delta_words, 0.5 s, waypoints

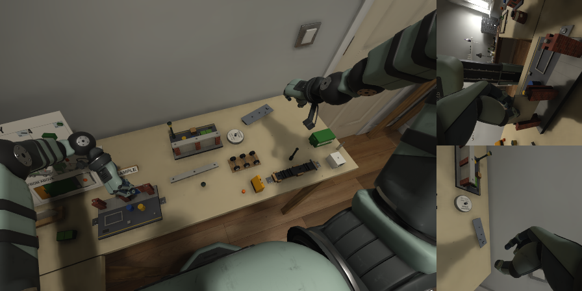R 245 454 454, 34 88 33, -69 -1 73, 15, tips 13 20 105, 13 59 105, 5 36 63, -9 34 55. L -290 626 226, 47 88 8, -33 9 94, 0, tips 12 -32 104, 20 -43 106, 6 -45 105, -8 -37 47. Base. Head -18 57. Camera 1564, 0 84 54, 100 0 0

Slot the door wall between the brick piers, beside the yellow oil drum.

R right 0 close 1t500500500i500499500m500500500r500500500 L down 27 tipaway 0 open 1t507465479i494523487m498517489r500500500 B500500500 E500500
